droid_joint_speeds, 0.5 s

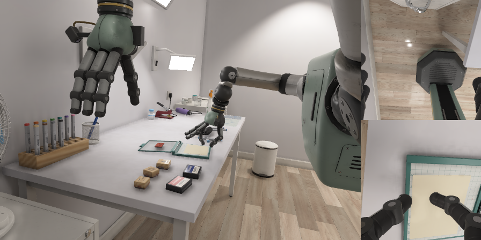R joints 85 83 -80 116 -83 -1 105, 458 -427 64, 20 7 -98, 93 31 21, 21, tips 0 -20 145, 23 96 135, 0 19 147, -23 101 131. L joints 155 30 -139 100 -75 50 -127, 500 255 313, 0 0 -100, 0 -100 0, 126, tips 0 76 145, 23 -74 147, 0 -74 147, -23 -74 147. Torso joints 591. Camera 241 651 376, 30 -93 -19, -94 -32 6

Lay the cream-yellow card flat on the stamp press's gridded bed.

[0.25, 0.68, 0.03, 0.46, 0.30, 0.17, -0.15, 0.74, 0.000, -0.011, 0.000, 0.000, 0.000, 0.000, 0.000, 0.012, 0.000, 0.000, 0.000, 0.000, -0.01, -0.01, 0.00, -0.01, 0.00, 0.00, -0.01, 0.00, 0.000, 0.000, 0.000, 0.000, 0.000, 0.000, 0.000, 0.000, 0.000, 0.000, 0.000, 0.000, 0.000]
